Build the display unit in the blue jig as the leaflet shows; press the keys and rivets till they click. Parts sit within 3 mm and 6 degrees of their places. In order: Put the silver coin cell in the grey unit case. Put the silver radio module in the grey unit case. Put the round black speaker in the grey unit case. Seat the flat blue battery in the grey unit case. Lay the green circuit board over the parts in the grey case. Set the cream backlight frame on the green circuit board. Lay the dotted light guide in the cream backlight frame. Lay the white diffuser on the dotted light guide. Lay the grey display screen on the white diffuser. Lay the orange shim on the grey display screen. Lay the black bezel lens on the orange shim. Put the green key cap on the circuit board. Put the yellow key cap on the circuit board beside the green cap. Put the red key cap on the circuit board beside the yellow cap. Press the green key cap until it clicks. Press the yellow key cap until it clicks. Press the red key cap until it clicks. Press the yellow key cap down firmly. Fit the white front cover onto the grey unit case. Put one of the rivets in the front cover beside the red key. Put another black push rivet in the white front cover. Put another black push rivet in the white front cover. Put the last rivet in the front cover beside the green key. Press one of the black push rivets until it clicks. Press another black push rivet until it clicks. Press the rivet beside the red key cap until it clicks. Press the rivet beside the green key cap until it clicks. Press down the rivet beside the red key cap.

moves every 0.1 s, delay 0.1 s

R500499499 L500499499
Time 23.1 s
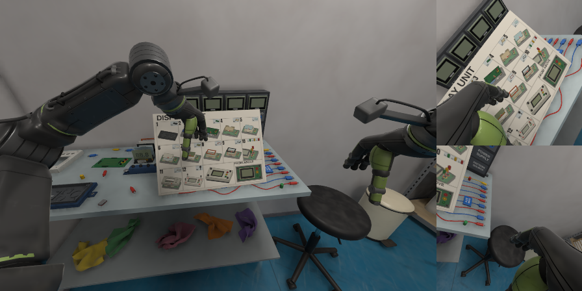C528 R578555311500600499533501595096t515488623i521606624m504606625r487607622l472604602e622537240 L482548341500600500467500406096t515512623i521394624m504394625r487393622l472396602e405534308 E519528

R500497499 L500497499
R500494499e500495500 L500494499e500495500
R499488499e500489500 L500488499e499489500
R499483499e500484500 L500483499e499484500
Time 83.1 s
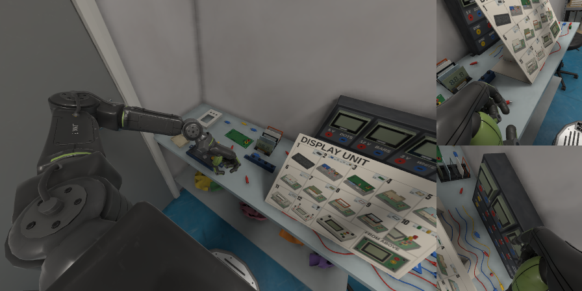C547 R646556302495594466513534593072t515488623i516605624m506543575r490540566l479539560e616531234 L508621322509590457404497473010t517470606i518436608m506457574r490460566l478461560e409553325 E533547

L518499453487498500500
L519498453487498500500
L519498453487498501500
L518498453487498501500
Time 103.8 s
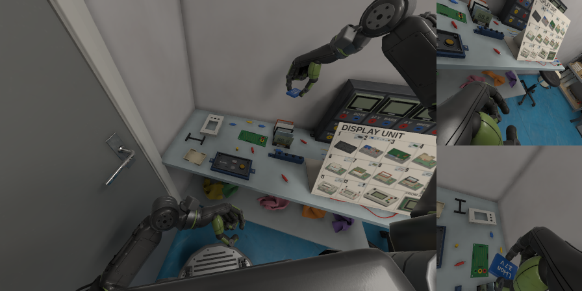C549 R543559369500600500428500570018t516524625i515568625m506545564r490542558l478541552e605545302 L509618270576541450458473413010t517471606i518435608m506457574r490460566l479461560e421626216 E485549

E450502
hold
hold
Rt500508498
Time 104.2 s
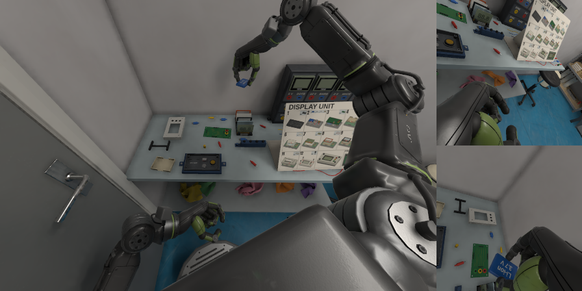C550 R519559375500600500418500557018t516524625i515568625m506545564r490542558l478541552e591545320 L502618272584541464473473408010t517471606i518435608m506457574r490460566l479461560e424626204 E475549

hold
hold
hold
R495507493500503500500
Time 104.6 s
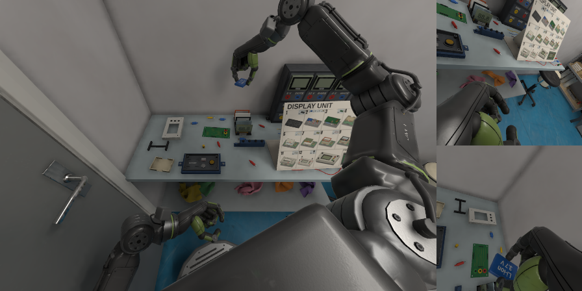C550 R518559375500600500417500556018t515524624i515568625m506545564r490542558l478541552e591545320 L501618272584541464473473407010t517471606i518435608m506457574r490460566l479461560e424626203 E475549

R489516487500506500500
R485525482500509500500
R481532478500512500500
R478535476500513500500
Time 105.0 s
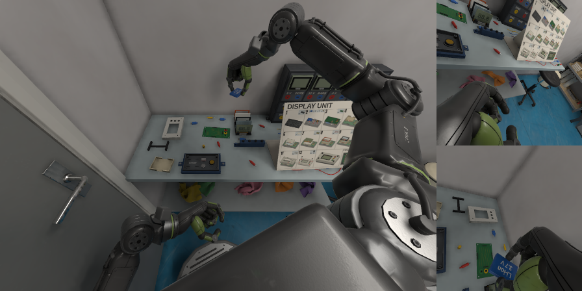C550 R513568369500600500424500565018t515524624i515568625m506545564r490542558l478541552e593547319 L501618272584541464473473407010t517471606i518435608m506457574r490460566l479461560e424626203 E475549

R477537475500513500500
R477537475500514500500
R477537474500514500500
R477538474500514500500
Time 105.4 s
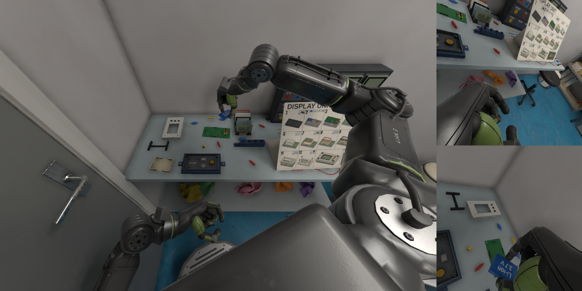C550 R502587357500600500441500581018t515524624i515568625m506545564r490542558l478541552e591553320 L501618272584541464473473407010t517471606i518435608m506457574r490460566l479461560e424626203 E475549

R478537475500514500500e482512511
R479536476500513500500
R480533478500512500500
R484526482500510500500
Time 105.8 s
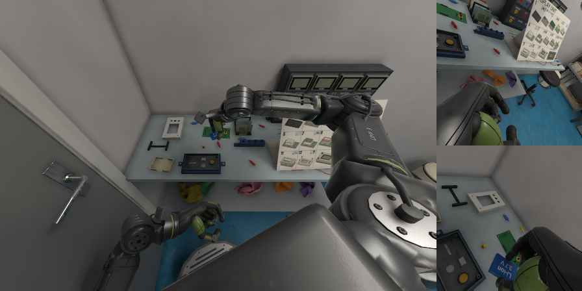C550 R493604347500600500458500591018t515524624i515568625m506545564r490542558l478541552e581560325 L501618272584541464473473407010t517471606i518435608m506457574r490460566l479461560e425626203 E475549

R488518487500507500500
R494509492500504500500
hold
hold
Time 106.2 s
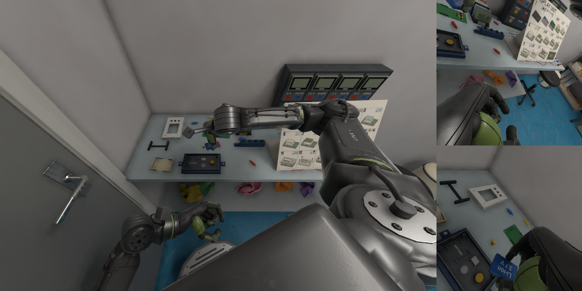C550 R490609344500600500464500593018t515524624i515568625m506545564r490542558l478541552e577564327 L501618272584541464473473407010t517471606i518435608m506457574r490460566l479461560e425626203 E475549

hold
R494505500500503500500
R487513500501507500500
R479522499501510500500
R473527499501513500500e462516508
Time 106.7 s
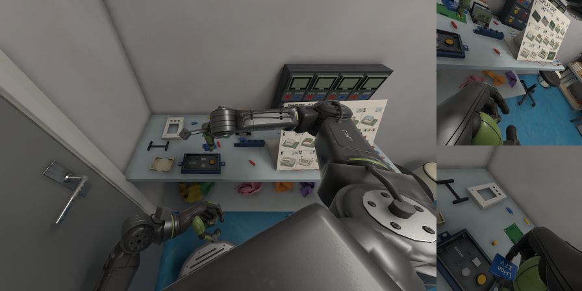C550 R488612344500600500469500595018t515524624i515568625m506545564r490542558l478541552e572566328 L501618272584541464473473407010t517471606i518435608m506457574r490460566l479461560e424626203 E475549

R470530499501515500500
R470531500501516501500
R473532499501513501500
R478530499501510500500
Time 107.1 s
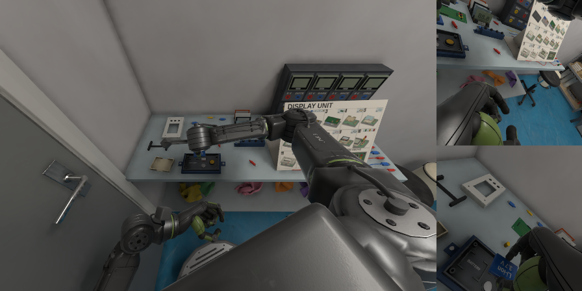C550 R474627344500600501493499600018t515524624i515568625m506545564r490542558l478541552e551577329 L502618272584541464473473407010t517471606i518435608m506457574r490460566l479461560e425626203 E475549

R485525500501506500500
R491518500
R496509499
R499502499
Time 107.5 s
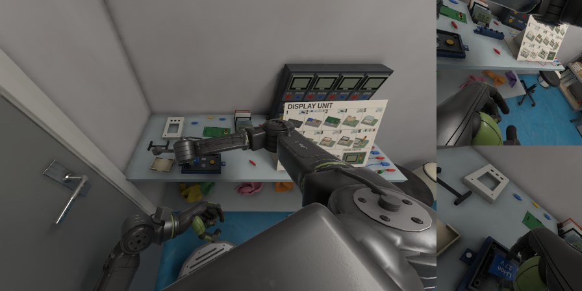C550 R468637344500600502501498600018t515524624i515568625m506545564r490542558l478541552e545582328 L502618272584541464473473407010t517471606i518435608m506457574r490460566l479461560e425626203 E475549

hold
hold
R500499499498500502500
R500500500496499503500
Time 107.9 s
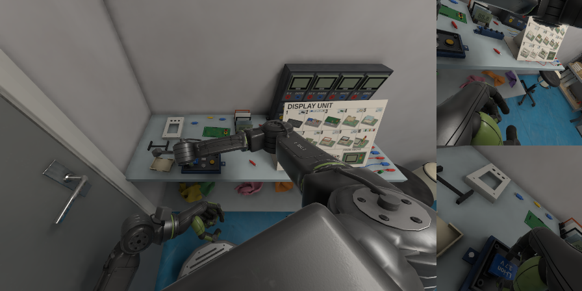C550 R467638344499600501501499600018t515524624i515568625m506545564r490542558l478541552e545582327 L502618272584541464473473407010t517471606i518435608m506457574r490460566l479461560e425626203 E475549

R501501500495499503500
R501502499496500503500
R501503499498500502500
R500503499e501499500
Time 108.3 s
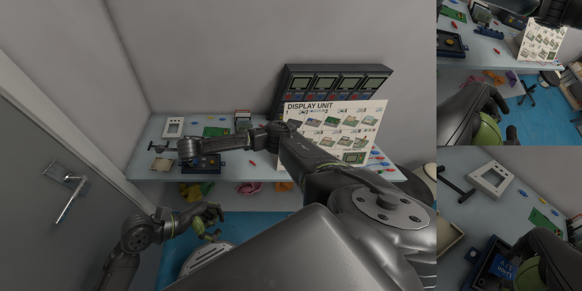C550 R467639344495600495500505600018t515524624i515568625m506545564r490542558l478541552e547583327 L502618272584541464473473407010t517471606i518435608m506457574r490460566l479461560e425626203 E475549

R501501500e500497501
R501499501
R502499501
R502499501
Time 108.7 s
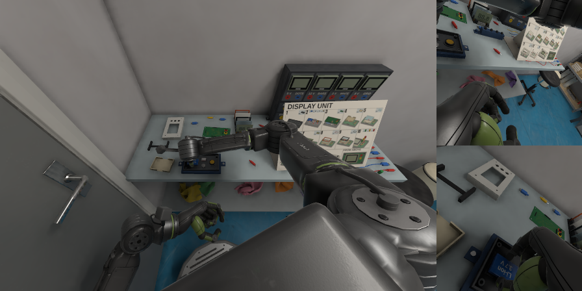C550 R468640345495600495500505600018t515524624i515568625m506545564r490542558l478541552e548582327 L502618272584541464473473407010t517471606i518435608m506457574r490460566l479461560e425626203 E475549

R501499500501500499500
R501500499503500498500
R500500499504500497500
R499500498505500497500
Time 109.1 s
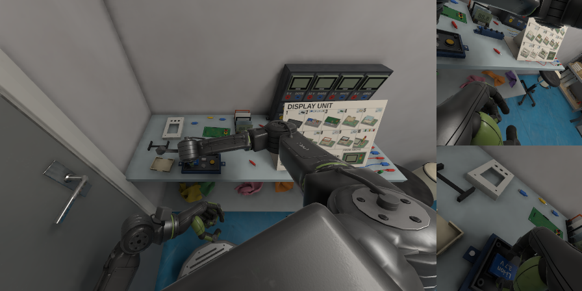C549 R468640345497600499500501600018t516523624i515568625m506545564r490542558l478541552e547583327 L502618272584541464473473407010t517471606i518435608m506457574r490460566l479461560e425626203 E475549

R499500498503500498500
R500500498501500499500
R500500498501500499500
hold
